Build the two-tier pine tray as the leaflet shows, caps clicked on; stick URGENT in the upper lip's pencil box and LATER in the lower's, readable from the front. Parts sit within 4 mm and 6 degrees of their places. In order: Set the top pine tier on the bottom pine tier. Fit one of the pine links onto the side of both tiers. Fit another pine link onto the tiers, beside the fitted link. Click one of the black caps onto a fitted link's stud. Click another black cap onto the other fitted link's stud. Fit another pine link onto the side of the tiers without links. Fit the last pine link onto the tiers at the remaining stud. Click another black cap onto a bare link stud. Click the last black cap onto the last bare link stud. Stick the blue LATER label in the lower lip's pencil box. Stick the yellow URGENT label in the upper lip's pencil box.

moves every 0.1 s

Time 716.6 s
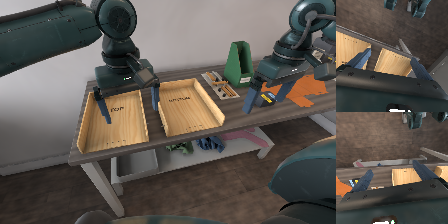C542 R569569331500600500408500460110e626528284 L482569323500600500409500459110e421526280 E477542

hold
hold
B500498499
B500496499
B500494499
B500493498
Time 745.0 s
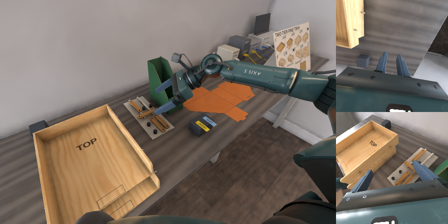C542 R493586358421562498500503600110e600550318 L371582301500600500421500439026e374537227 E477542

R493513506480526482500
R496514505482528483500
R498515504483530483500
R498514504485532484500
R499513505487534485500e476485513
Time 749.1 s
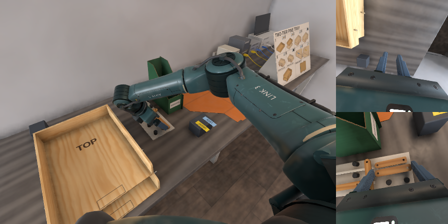C542 R494618365544583534562500421100e538545331 L371582301500600500421500439026e374537227 E477542

R500490500
hold
hold
hold
R499487498497498506500 L518505500
R499476493494496512500 L539509500500500500503
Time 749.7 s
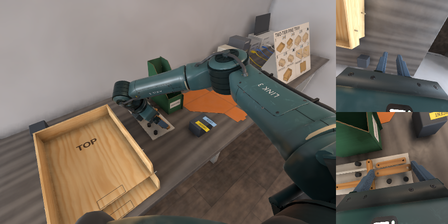C542 R494615365543584534562500422100e541543332 L371582301500600500421500439026e374538227 E477542

R503478484493494518500 L555510500
R506488474492492521500 L563510500500500500504
R507496470490491524500 L568509500
R508502469490491525500 L569506500500500500504e507499522
R508505469491491525500e561510486 L570504500e510496528
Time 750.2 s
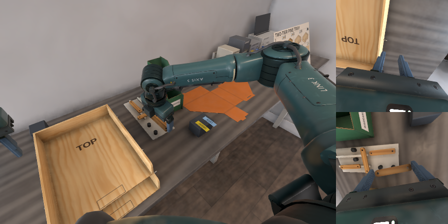C542 R497607352498598522570517431100e571540331 L408588302499600500421499439036e376539234 E477542

R508505470491490526500e557512481 L568503502500499499503
R508505470491490526500e556513476 L567507505
R509505471491490526500 L565514507
R509502471492490527500 L556521509
R510499470492491527500 L544527510
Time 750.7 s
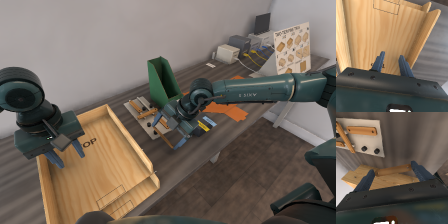C542 R501609335449586501568542440100e601547317 L444594305500600500421500438039e387541255 E477542

R511495470493491526500 L527529508
R509492470494491525500 L514528504
R499493471495493524500 L505520501
R488497473495493522500 L501513500
R480502480496494518500 L499509501
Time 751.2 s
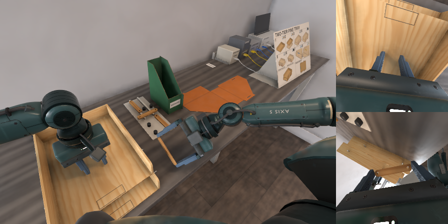C542 R502606319417553483552563442100e614551304 L452606307500600500421500438039e392548261 E477542

R477505487497496514500 L499509501
R485504494499498508500 L499509500
R494502498 L500509499
R499500500 L500505500
L500503500
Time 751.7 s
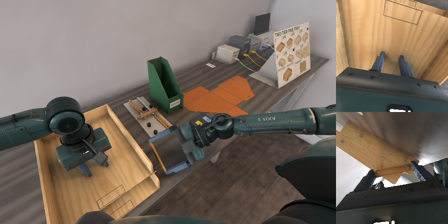C542 R496607316411541479545568442100e611557306 L452610307500600500421500438039e392550261 E477542

hold
hold
R495505501499500500500 L500504500
R491509503498500500500 L500506500
R489510502 L500507500
R490508501 L500508500
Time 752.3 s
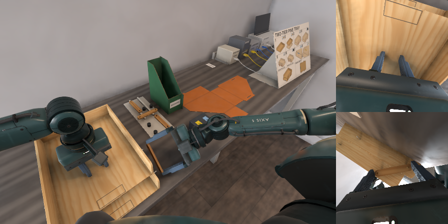C542 R493610316411541478545567441100e608560308 L452610307500600500421500438039e392550261 E477542

R492505499 L500510500
R493502498499501500500
R492500496 L500511500
R490499494
hold
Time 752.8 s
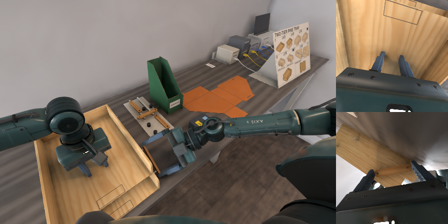C542 R490612316412542479546567441101e606561310 L451610307500600500421500438039e392550261 E477542

R494499496499500501500
hold
hold
R497498499
R499498499
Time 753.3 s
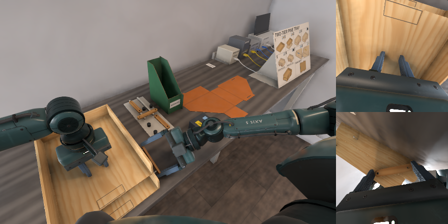C542 R489611315412542479546567441100e605561311 L451610307500600500421500438039e392550261 E477542

hold
hold
R499501499
hold
R499502499
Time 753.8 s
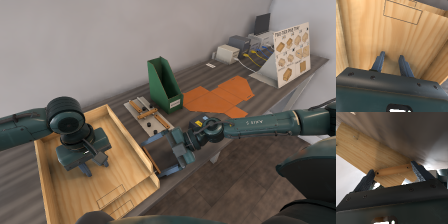C542 R490611315411541479545567441100e606561310 L451610308500600500421500438039e392550262 E477542

hold
R498502500
R497501501
R497500501
R498499501
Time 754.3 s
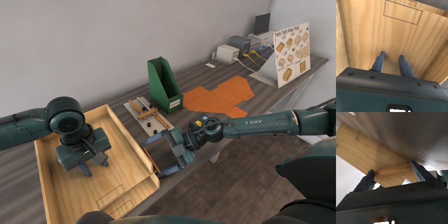C542 R489612316411541479545567441100e605562311 L451610308500600500421500438039e392550261 E477542

hold
R499499500
hold
R500500499
R499500498
R498500497
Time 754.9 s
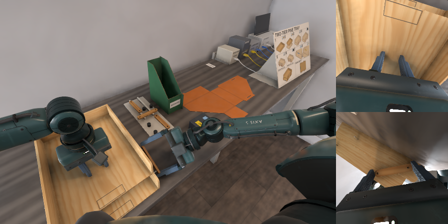C542 R489611316411541479545567441100e606561311 L451610307500600500421500438039e392550261 E477542

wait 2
R499499498
R499498498
R500498498
R501498497
R501499497
R500501497
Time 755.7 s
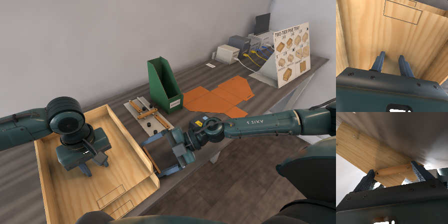C542 R490611315411541479545567441100e606561310 L451610307500600500421500438039e392550261 E477542

R499503498
hold
R498503499
R498504500
R497503501
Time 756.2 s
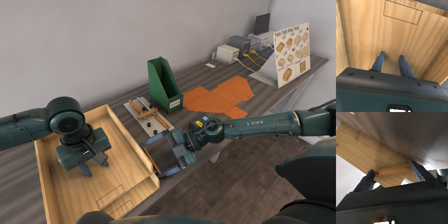C542 R490612315411541479545567441100e606562310 L451610308500600500421500438039e392550261 E477542

R497502501
R496501501
R496500501
R497499501
R497498501
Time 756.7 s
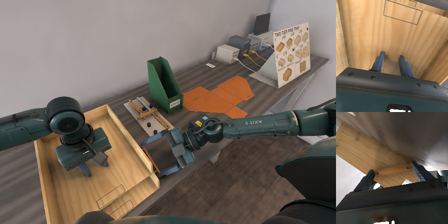C542 R489612316411541479545567440100e605562310 L451610308500600500421500438039e392550261 E477542

R498498500
hold
R499499499
R500500498
R499500497
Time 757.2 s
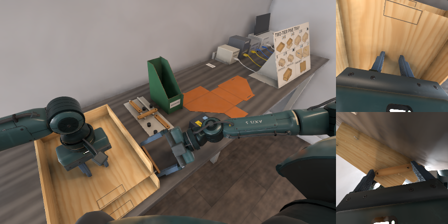C542 R489611315411541479545567441100e606561311 L451610307500600500421500438039e392550261 E477542

R498501497
hold
R498500497
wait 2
R502500500
R506500502
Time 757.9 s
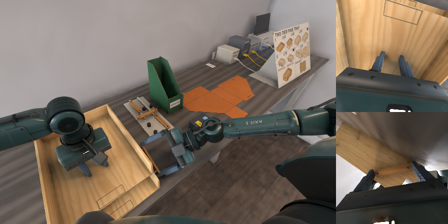C542 R489611315411541479545567441100e606561310 L451610307500600500421500438039e392550261 E477542

R509498503
R510496503
R511492501
R511490499
R507493499
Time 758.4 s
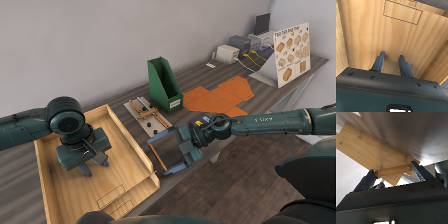C542 R495608316411541479545567441100e610558307 L451610308500600500421500438039e392550262 E477542

hold
hold
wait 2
R499501501
R499502501
R499502502
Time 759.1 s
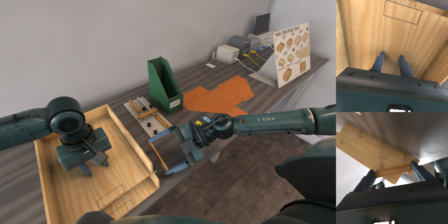C542 R496607316411541479545567441100e611558307 L451610308500600500421500438039e392550262 E477542

hold
hold
hold
R495505502
R491509504
R489510504500500500500
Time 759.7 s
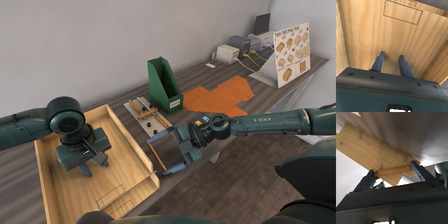C542 R494609316411541479545567441100e609560308 L451610308500600500421500438039e392550262 E477542

R490508502
R492505499
R494502498
R494501496
R494500496
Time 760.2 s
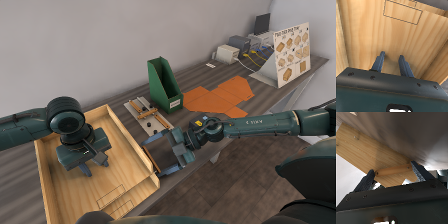C542 R489611315411541479545567441100e606562310 L451610308500600500421500438039e392550262 E477542

R496500498
hold
hold
R497499499
R498499500
R499499499
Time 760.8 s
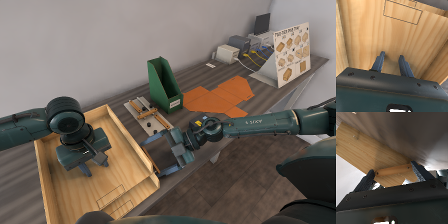C542 R489611315412542479546567441100e605561311 L451610307500600500421500438039e392550261 E477542

hold
R499501498
R499502498
R499503499
R498503500
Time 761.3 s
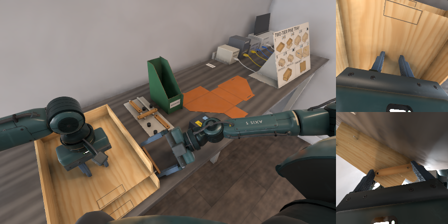C542 R489611315411541479545567441100e606562310 L451610308500600500421500438039e392550261 E477542

hold
R497501501
hold
R497500501
hold
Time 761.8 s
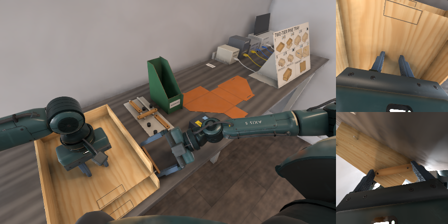C542 R489611316411541479545567441100e605562311 L451610308500600500421500438039e392550261 E477542

R498499501
R498500500
hold
R498500499
R497500498
hold
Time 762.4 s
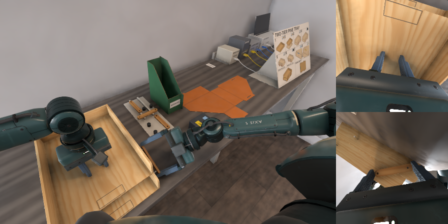C542 R489611315411541479545567441100e605562311 L451610307500600500421500438039e392550261 E477542

hold
R498499499
R498498500
R499498499
R499498498
R500499498
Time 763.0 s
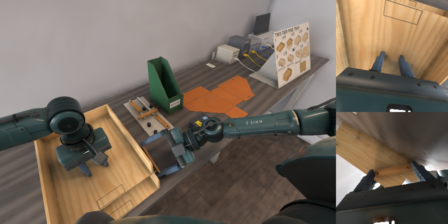C542 R489611315411541479545567441100e606561310 L451610307500600500421500438039e392550261 E477542

R500500497
R500502497
R499503498
R498503499
R498503500
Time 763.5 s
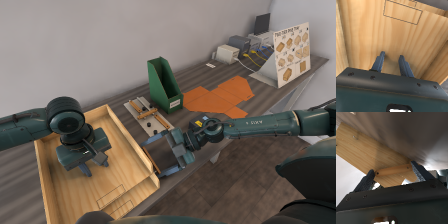C542 R489612315411541479545567441100e606562310 L451610308500600500421500438039e392550261 E477542

R497503500
R497502501
R497501501
R496501502
R496500502
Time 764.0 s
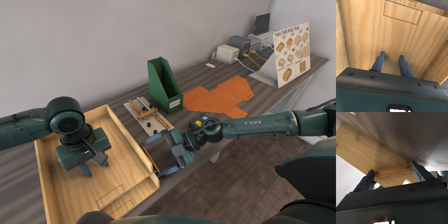C542 R489612316411540479545567441100e605562311 L451610308500600500421500438039e392550262 E477542

R497499501
R498498501
R498498501
R499499500
R499500499
R499500498
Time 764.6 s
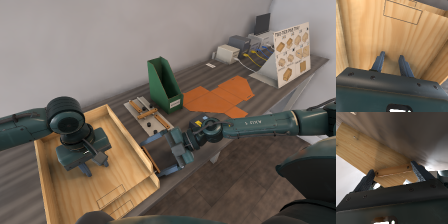C542 R489611316411541479545567441100e605562311 L451610307500600500421500438039e392550261 E477542

R498500498
hold
hold
R502500501
R506499503
R510497504
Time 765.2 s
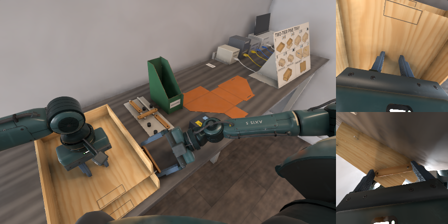C542 R490611316411541479545567441100e606562310 L452610308500600500421500438039e393550262 E477542

R511495504
R511493500
R510491498
R506493498
hold
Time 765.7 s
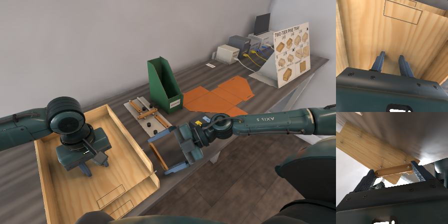C542 R495607316411541479545567441100e611558307 L451610308500600500421500438039e392550262 E477542

hold
hold
R496506503
R492510505
R490510504
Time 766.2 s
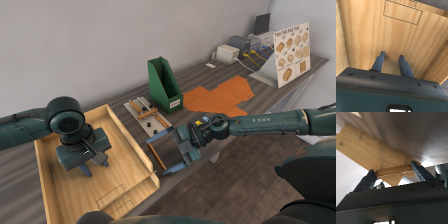C542 R493609317411541479545567441100e609560308 L451610308500600500421500438039e392550262 E477542

R490509502
R492505499e493502506
R494502498e496499504
R494500497e496501503
R494501496e497501503
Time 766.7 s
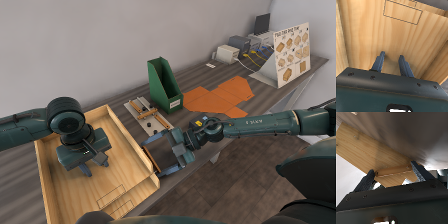C542 R489611316411541479545567441100e606561311 L451610308500600500421500438039e392550262 E477542

R496501498e498500502
Re499500501
hold
hold
R498500499
R499499500
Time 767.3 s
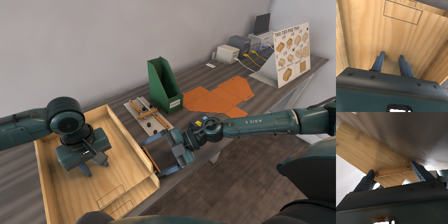C542 R489611315411541479545567441100e605561311 L451610308500600500421500438039e392550261 E477542

R500499500
R500500499
R500501499
R500502499
R499503500
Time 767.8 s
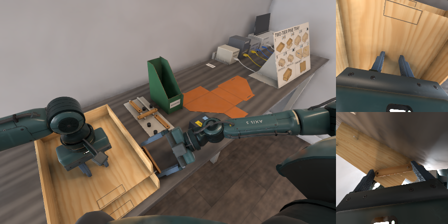C542 R490611315411541479545567441100e606561311 L451610308500600500421500438039e392550261 E477542

hold
R498501501
R498501502
R498500502
R498499502
